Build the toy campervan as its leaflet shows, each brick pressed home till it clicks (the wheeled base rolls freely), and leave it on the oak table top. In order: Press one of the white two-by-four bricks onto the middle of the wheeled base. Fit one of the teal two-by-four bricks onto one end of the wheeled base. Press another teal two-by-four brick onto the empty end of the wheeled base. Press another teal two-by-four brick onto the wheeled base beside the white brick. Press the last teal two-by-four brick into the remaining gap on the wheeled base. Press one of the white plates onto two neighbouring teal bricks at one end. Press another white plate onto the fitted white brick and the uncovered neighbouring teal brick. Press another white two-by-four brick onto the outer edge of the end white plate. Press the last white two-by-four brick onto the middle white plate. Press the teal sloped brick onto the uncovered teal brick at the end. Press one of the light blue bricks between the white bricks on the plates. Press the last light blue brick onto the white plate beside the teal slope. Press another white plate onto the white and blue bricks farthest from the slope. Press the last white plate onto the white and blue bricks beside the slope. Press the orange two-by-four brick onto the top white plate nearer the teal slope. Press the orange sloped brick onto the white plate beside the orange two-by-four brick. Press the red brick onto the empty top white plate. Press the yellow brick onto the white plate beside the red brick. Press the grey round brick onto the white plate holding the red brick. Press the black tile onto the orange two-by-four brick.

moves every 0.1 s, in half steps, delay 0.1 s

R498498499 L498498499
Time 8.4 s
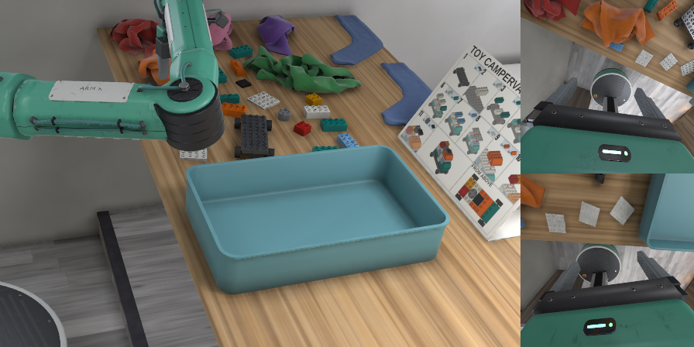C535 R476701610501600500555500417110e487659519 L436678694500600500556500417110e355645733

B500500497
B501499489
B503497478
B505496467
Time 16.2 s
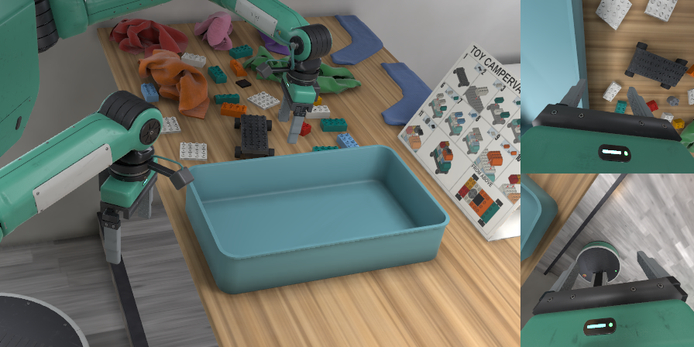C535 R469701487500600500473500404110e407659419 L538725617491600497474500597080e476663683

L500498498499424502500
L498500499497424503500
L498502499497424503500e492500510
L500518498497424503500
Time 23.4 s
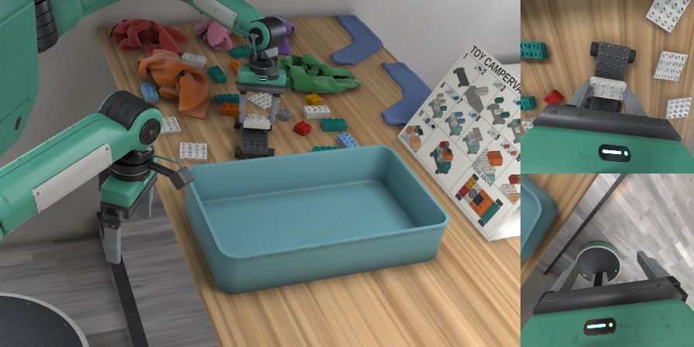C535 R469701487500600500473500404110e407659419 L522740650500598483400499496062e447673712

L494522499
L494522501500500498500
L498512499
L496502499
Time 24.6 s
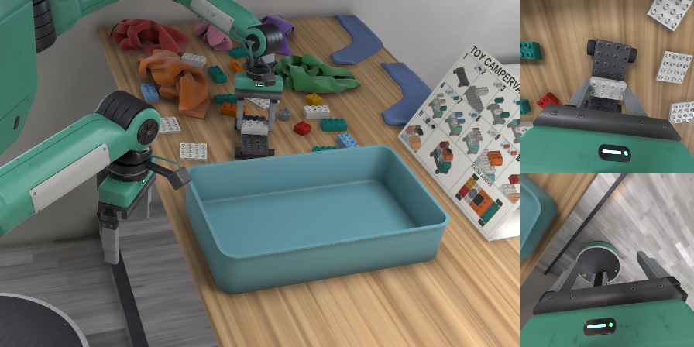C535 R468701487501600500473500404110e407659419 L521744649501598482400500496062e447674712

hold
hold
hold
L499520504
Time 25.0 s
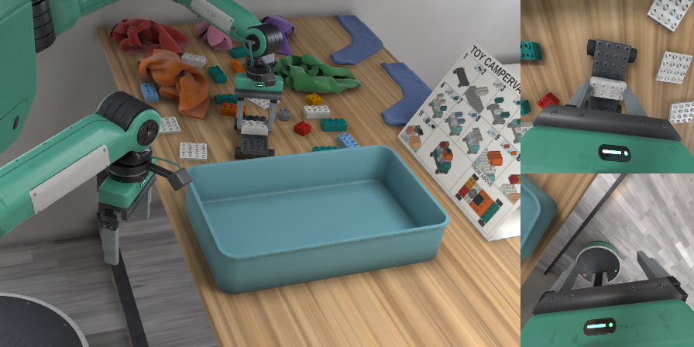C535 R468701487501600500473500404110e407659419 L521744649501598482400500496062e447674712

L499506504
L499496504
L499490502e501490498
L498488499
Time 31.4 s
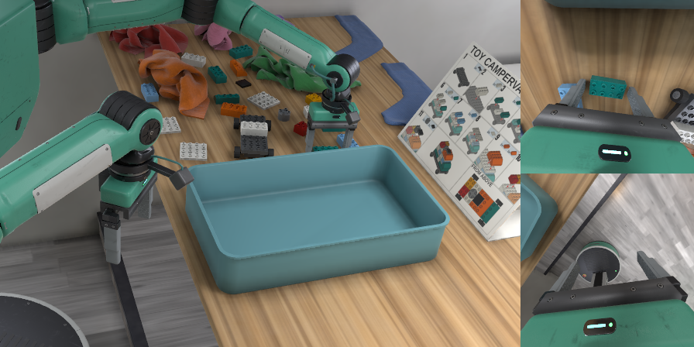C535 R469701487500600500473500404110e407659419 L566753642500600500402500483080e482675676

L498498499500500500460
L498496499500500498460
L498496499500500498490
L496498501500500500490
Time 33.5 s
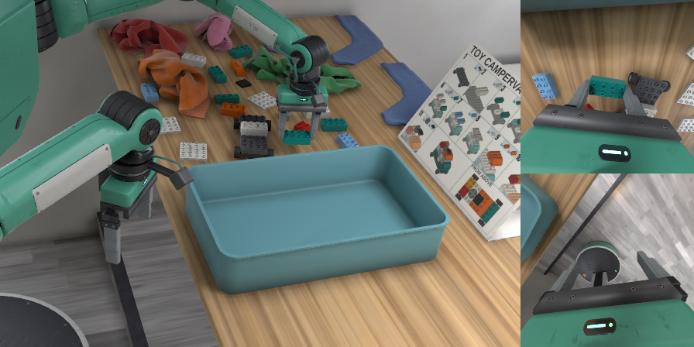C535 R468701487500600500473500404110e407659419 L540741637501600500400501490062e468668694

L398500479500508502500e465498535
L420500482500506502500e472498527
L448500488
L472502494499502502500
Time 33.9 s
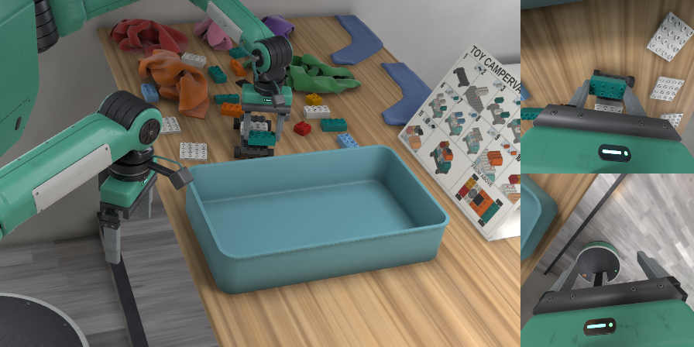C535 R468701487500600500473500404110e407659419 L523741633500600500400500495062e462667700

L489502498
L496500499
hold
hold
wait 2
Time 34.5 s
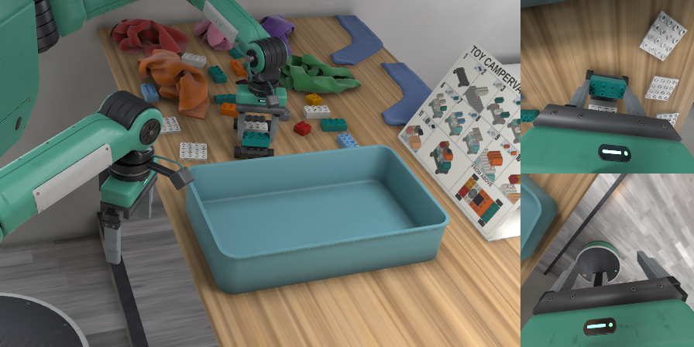C535 R469701487500600500473500404110e407659419 L522742633499600500400499495062e461668701

hold
L499504502501500498500
L497510505
L497512503501502498500
L498508500
hold
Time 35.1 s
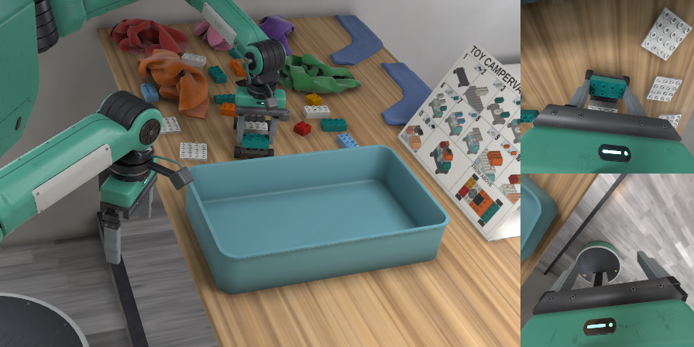C535 R469701487500600500473500404110e407659419 L522743633501600500400501496062e461668701

L496500501
L494500499
L492502500
L494510499
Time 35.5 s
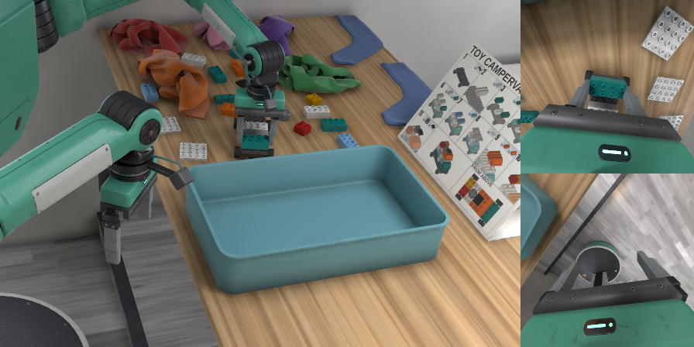C535 R469701487500600500473500404110e407659419 L522744633501600500400501496062e461668701

L498518500
L498524500
L499530502
hold
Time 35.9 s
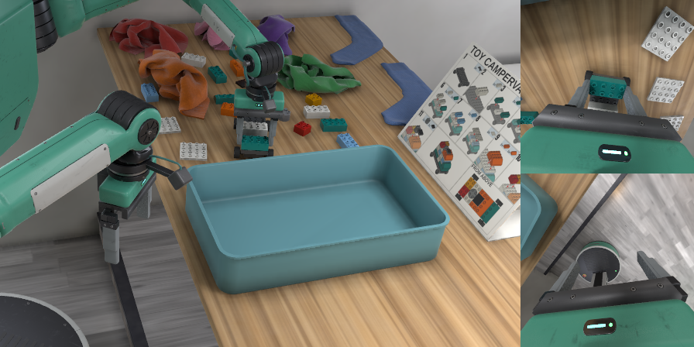C535 R468701487501600500473500404110e407659419 L522745633502600500400502496062e462669701

L497528505
hold
hold
hold
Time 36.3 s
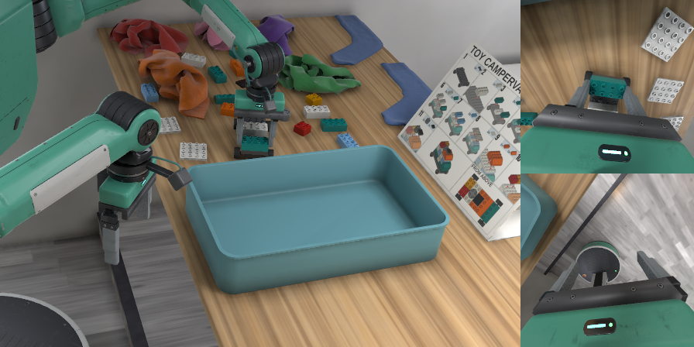C535 R468701487501600500473500404110e407660419 L522745633501600500400501496062e462669700

L497512505
L497502505500498500515
L497498505
hold
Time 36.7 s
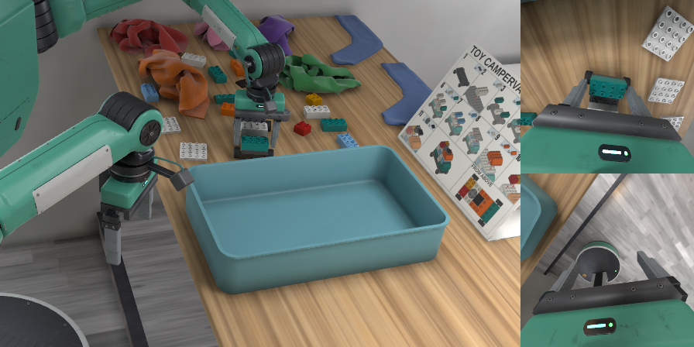C535 R469701487500600500473500404110e407660419 L522745633500600500400500496077e461669701

hold
hold
hold
hold
hold
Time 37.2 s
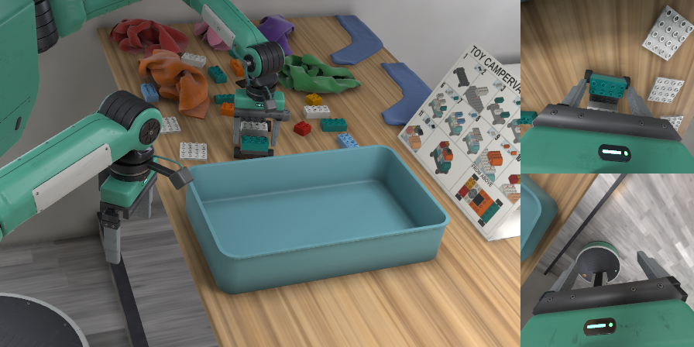C535 R469701487500600500473500404110e407659419 L522745634501600500400501496077e461669701

L498488499
L498476499500502500500
L500468500500504500500
L505468505500510500503
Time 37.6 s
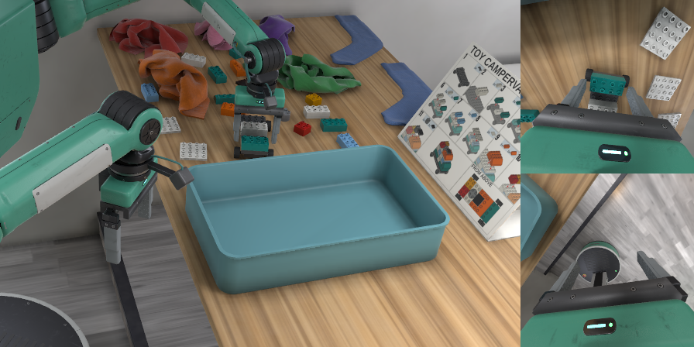C535 R469701487500600500473500404110e407659419 L521742634501600500400501496077e461668701

L515478513500526500500
L526490521500544500500e505492495
L534498529500560498500
L541498533500572498500
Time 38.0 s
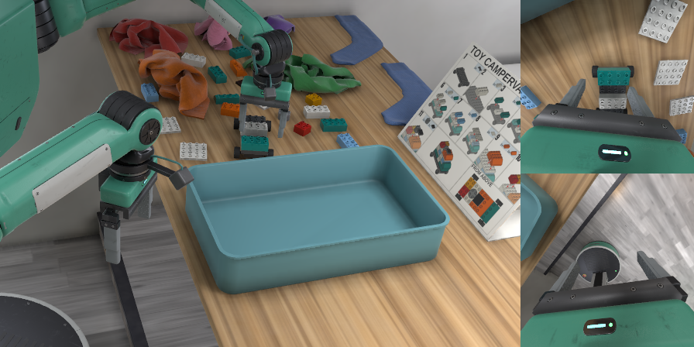C535 R469701487500600500473500404110e407659419 L527738638501600500403501526080e461667701

L544498537500576500500
L544496537500578500500
L544498537500576498500
L544498537500576498500e515498486
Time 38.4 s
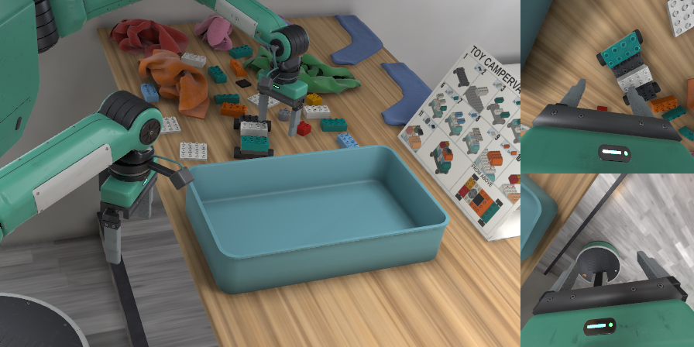C535 R469701487500600500473500404110e407659419 L536738646500600499431500573080e462668700

L544498539500578498500e519498483
L544496537501578498500e517500484
L542498537501578498500e517504484
L544498537500576498500e518502481
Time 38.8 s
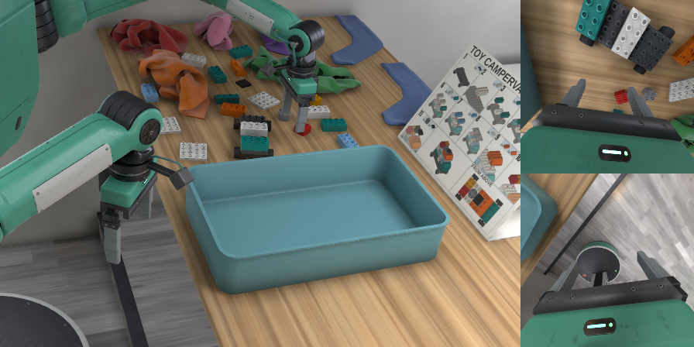C535 R469701487500600500473500404110e407659419 L545739653500600500473500596080e464668698

L544498537500578498500
L544496537501578498500
L544496537501578498500
L544496537500578500500
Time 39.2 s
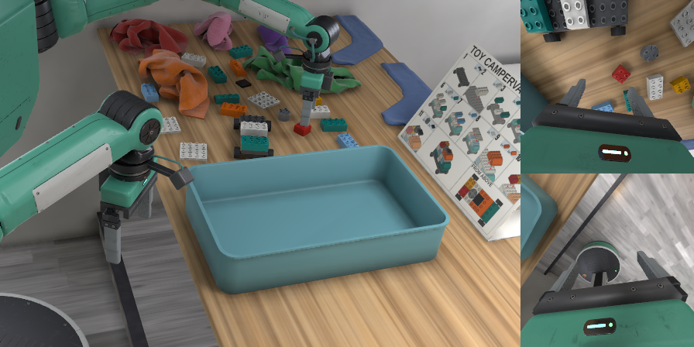C535 R469701487500600500473500404110e407659419 L554738661500600500529500596080e468669694

L544498537500576500500
L544498537501576498500
L544502537501578498500
L544508537501576498500
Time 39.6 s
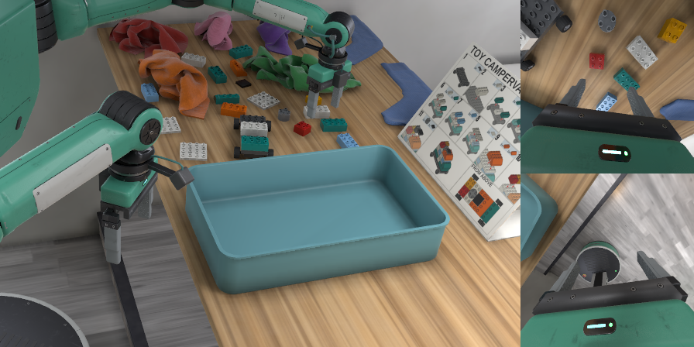C535 R469701487500600500473500404110e407659419 L565739670499600500580501560080e475672687

L538524530500568498500
L531536525500556498500
L518532516501536498500
L508518508501520498500
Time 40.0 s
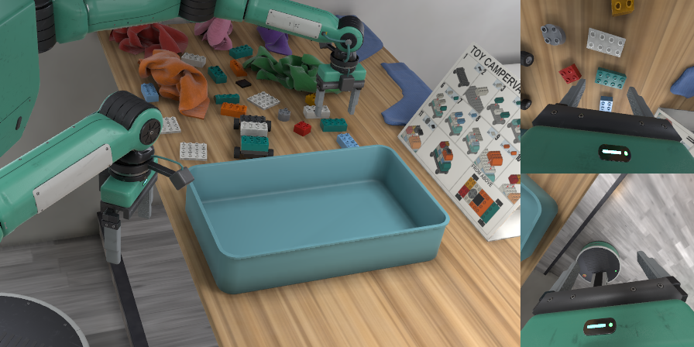C535 R469701487500600500473500404110e407659419 L572745675499600499596501526080e479676680

L501506504
L498498500
hold
hold
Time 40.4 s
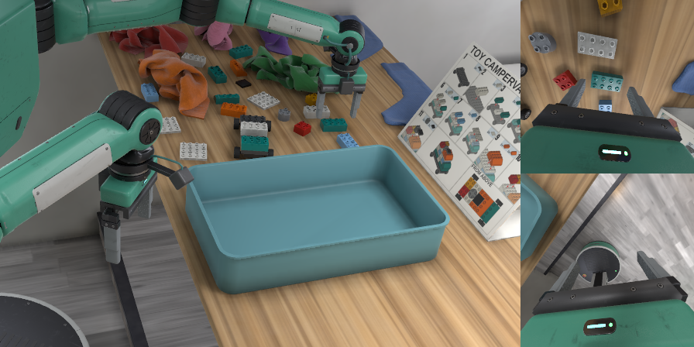C535 R468701487500600500473500404110e407659419 L573746676500600500598500521080e480677678

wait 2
L496506501
L496516501
L496524499
L496526499
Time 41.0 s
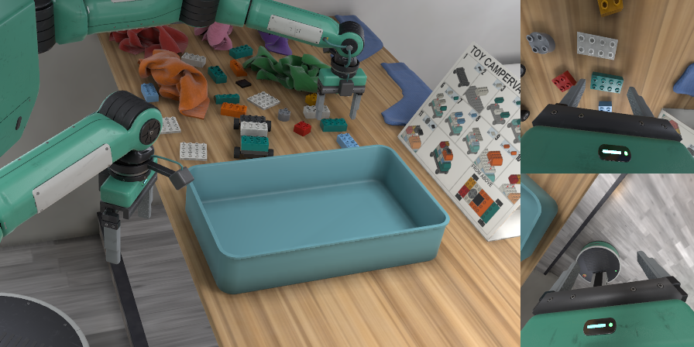C535 R468701487500600500473500404110e407659419 L572748676500600500598500521080e480678678

L496524499
L498518499
L498508499
hold
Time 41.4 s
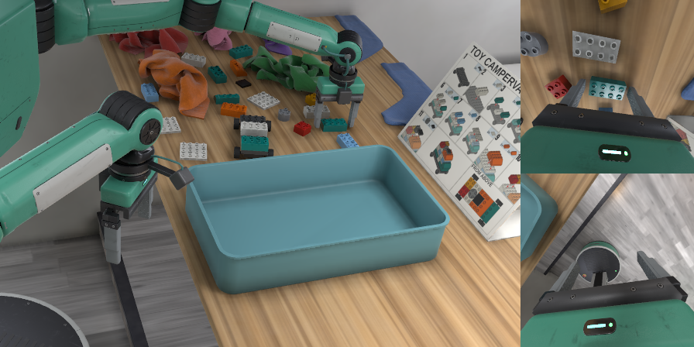C535 R469701487500600500473500404110e407659419 L572754676500600500598500521080e481681678

hold
L496496499500500500460
L498496499500500500460
L498496499500500500460
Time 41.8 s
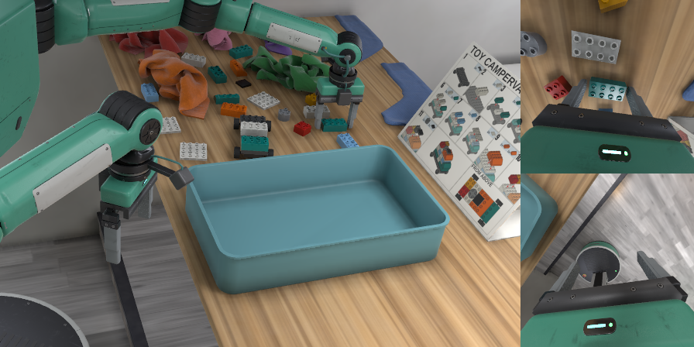C535 R469701487500600500473500404110e407659419 L572754676500600500598500521063e481681678

L498496499500502500490
L496496499500502500490
L496496499500500500490
hold
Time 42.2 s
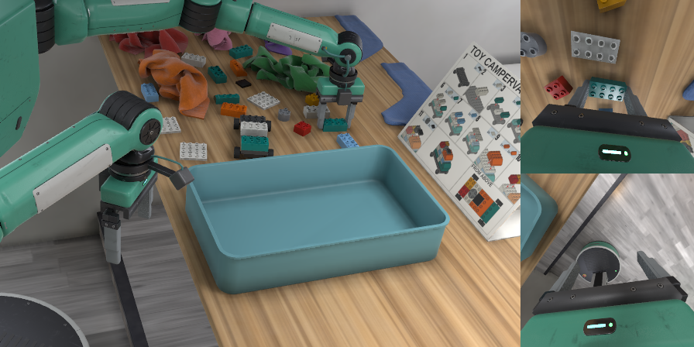C535 R469701487500600500473500404110e407659419 L572754676500600500598500520063e481681677

hold
L498498499
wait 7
L496486499
L493472498e500482500
L485452496
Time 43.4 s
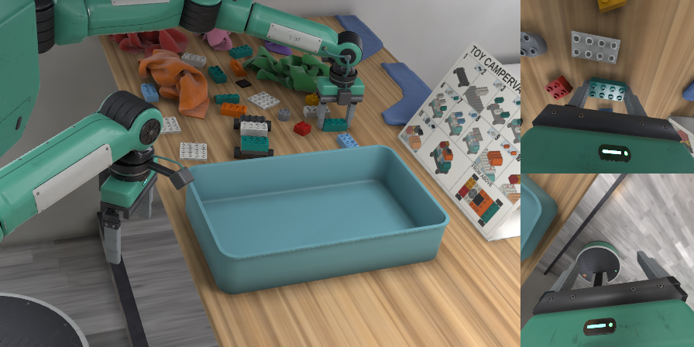C535 R469701487500600500473500404110e407659419 L572753676500600500598500521063e480679678

L469438493500502500500
L438448488500506500500
L407470481500508500500
L383488477500510500500
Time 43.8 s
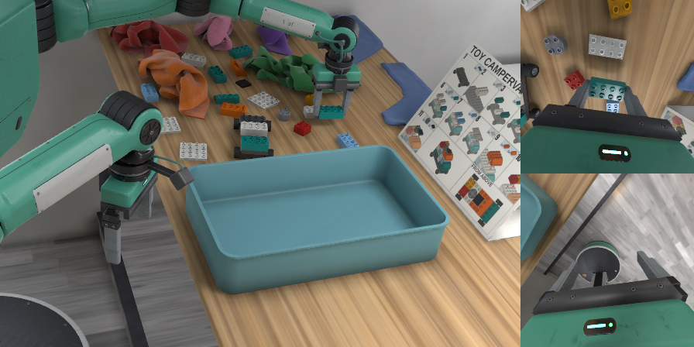C535 R469701487500600500473500404110e407659419 L564743674500600501598500518063e470672692

L372496473499512502500
L367498470499512502500
L369498470499512502500
L385498474499510502500
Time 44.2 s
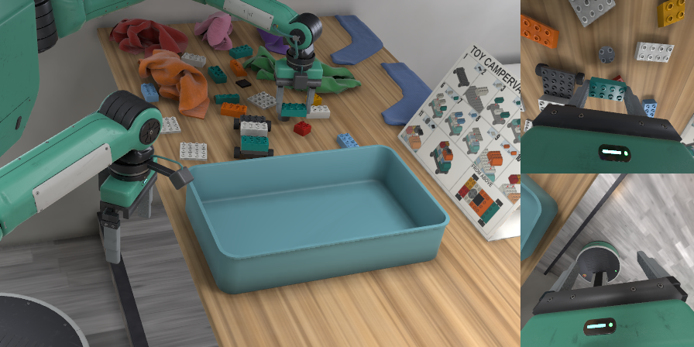C535 R468701487500600500473500404110e407659419 L541742669501600500599499511063e456672705

L405500480499508502500
L437502485500506502500
L465502492
hold
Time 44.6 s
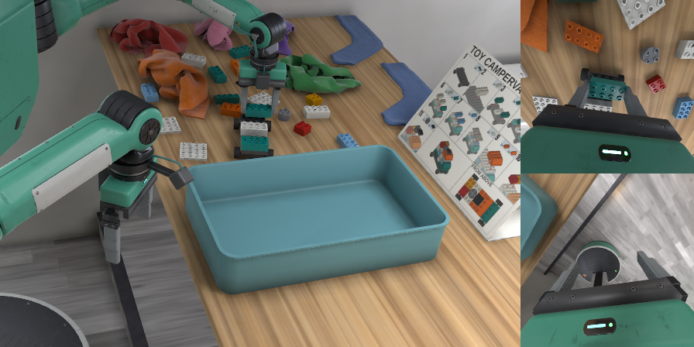C535 R468701487500600500473500404110e407659419 L522742665501600500600499505063e444674714

hold
L498498499
hold
hold
hold
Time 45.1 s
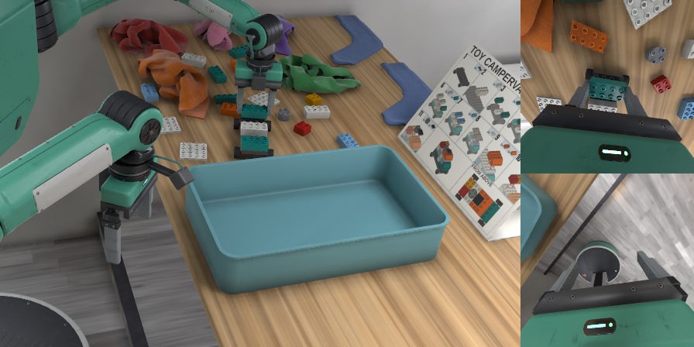C535 R469701487500600500473500404110e407659419 L520742665500600500600500504063e443675714

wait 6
L498504500498500500500
L497512505
L497512505
L498506500
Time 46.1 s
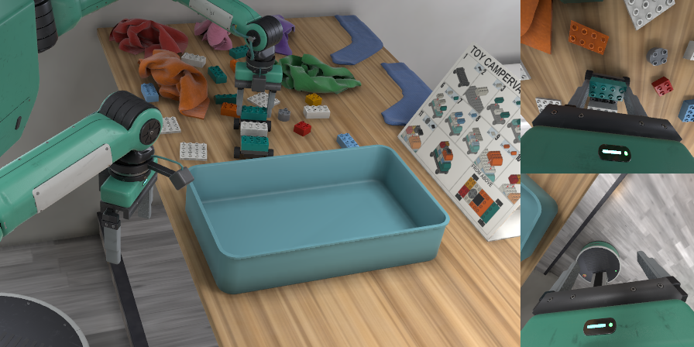C535 R469701487500600500473500404110e407659419 L520744665499600500600501504063e443675714

L498502499
L496500499
L492500500
hold
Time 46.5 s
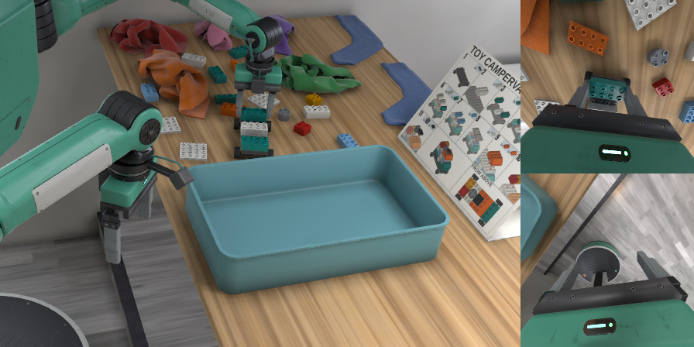C535 R469701487500600500473500404110e407659419 L520745665500600500600500504063e443675715

L496508499
L498518499
L498524500
L499530502
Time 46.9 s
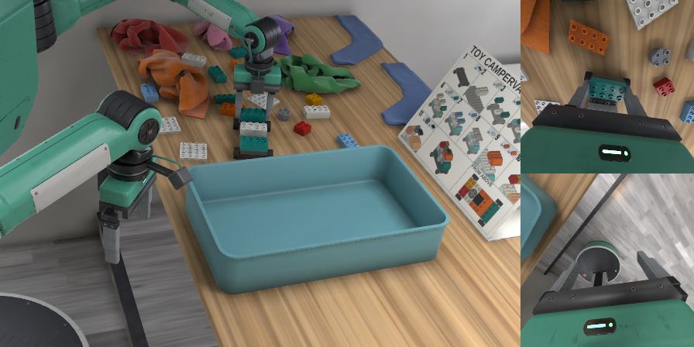C535 R468701487501600500473500404110e407659419 L520746665500600499600500504063e443675714

L499526502
hold
hold
hold
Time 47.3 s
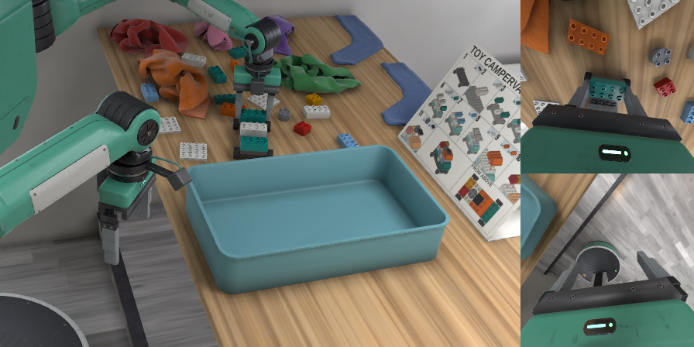C535 R468701487501600500473500404110e407659419 L520746665500600500600500504063e443675714

L499512502
L499500502498500500514e498494499
L499498502
hold
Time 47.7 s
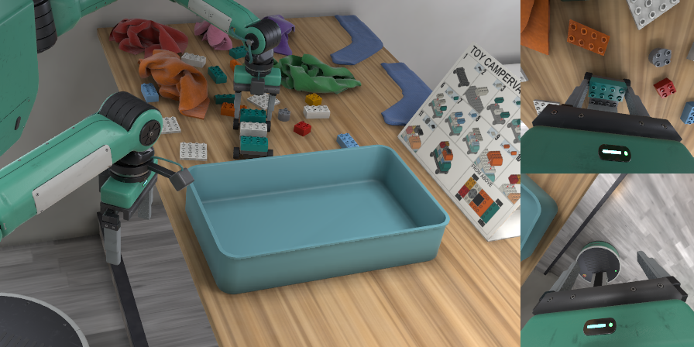C535 R469701487500600500473500404110e407660419 L520746665500600499600500504077e443675714

hold
hold
hold
hold
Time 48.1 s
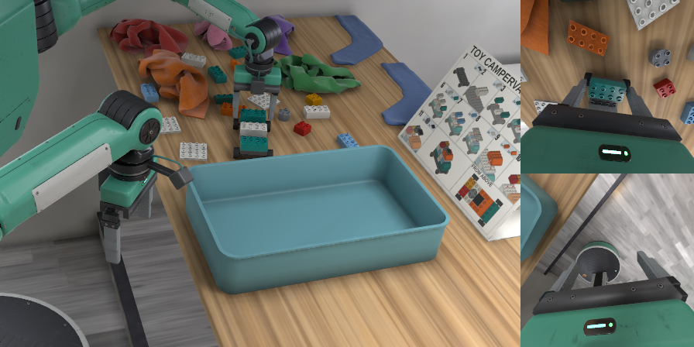C535 R469701487500600500473500404110e407659419 L520746665500600499600500504077e443675714

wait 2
L498488499
L498476500
L497460503500502500500
L494452508500506500503
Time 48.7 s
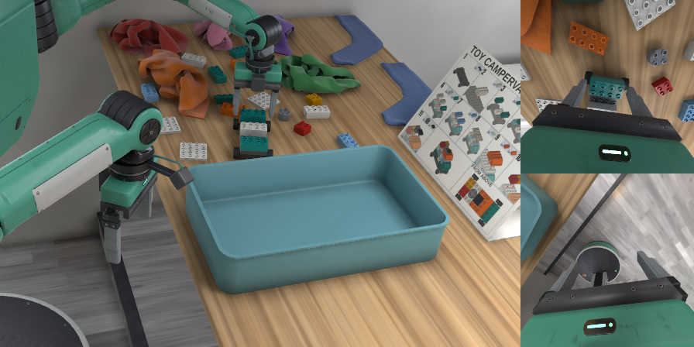C535 R469701487500600500473500404110e407659419 L520742665500600499600500504077e442674715

L486464526502514500500
L477482551502526500500
L468494580500542500500
L460496600500552500500
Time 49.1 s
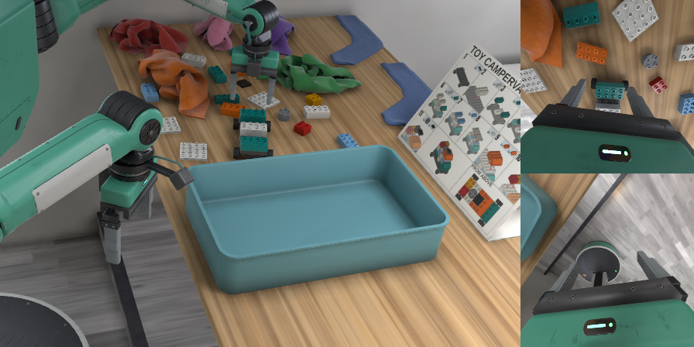C535 R469701487500600500473500404110e407659419 L517737673500600499600500490080e437675717

L453498612500558500500
L454498614500560500500
L454498616502562500500
L454500614501560498500e431524513
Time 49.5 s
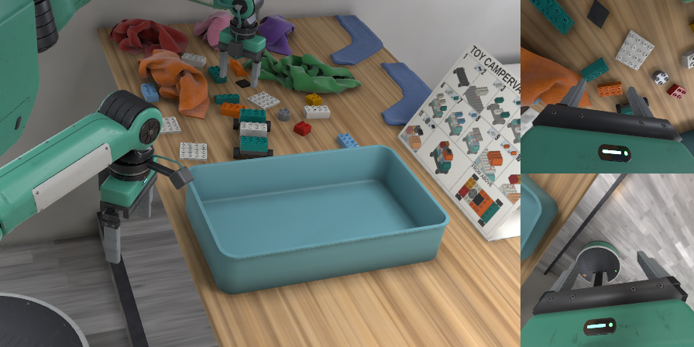C535 R468701487500600500473500404110e407659419 L507737699500600499584500445080e417679724

L454506614501560498500
L455516610500560500500
L460530598502552500500
L468538580502542500500
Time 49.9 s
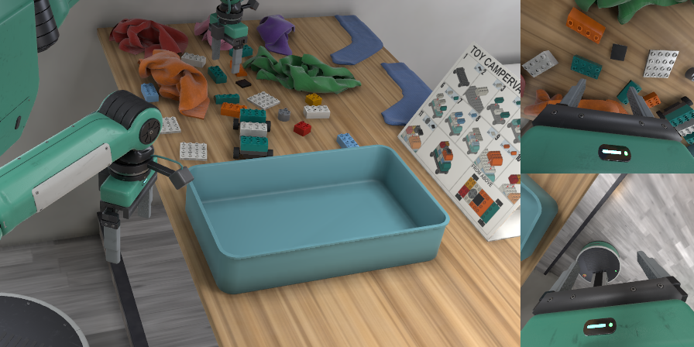C535 R468701487500600500473500404110e407659419 L497741722500600499555499416080e405683726

L479532550502528500500
L488520526502514500500
hold
L496500501
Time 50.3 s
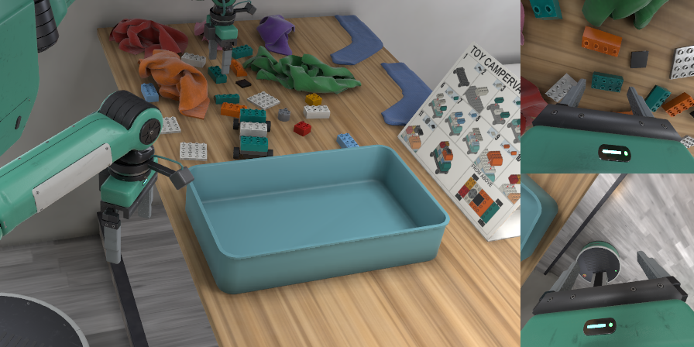C535 R469701487500600500473500404110e407659419 L494746730500600500543500410080e402683726

hold
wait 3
L500496498
L501496498
hold
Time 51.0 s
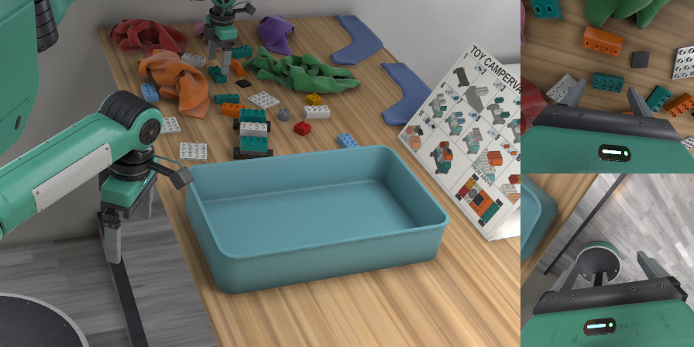C535 R469701487500600500473500404110e407659419 L495746730500600500543500410080e402683726

hold
hold
L498506499
L497516497500502500500
L497524497
